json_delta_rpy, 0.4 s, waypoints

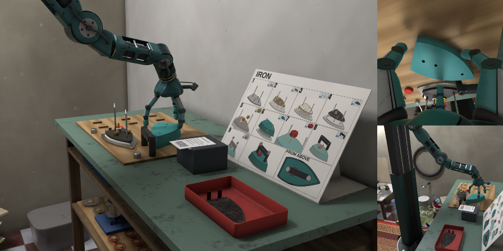R 552 188 71, 0 0 -100, -55 -83 0, 127, tips 0 -81 153, 49 28 152, -68 39 152. Base. Camera 238 -1181 440, 26 93 -26, 96 -27 1

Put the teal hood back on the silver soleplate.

{"arm": {"position": {"x": -1.4, "y": 1.1, "z": -28.9}, "grip": 0.85, "thumb": {"thumb_x": 0.0, "thumb_y": 0.1, "thumb_z": 0.1}, "index": {"index_x": -0.5, "index_y": 0.1, "index_z": 0.0}, "middle": {"middle_x": -0.4, "middle_y": 0.0, "middle_z": -0.1}}}
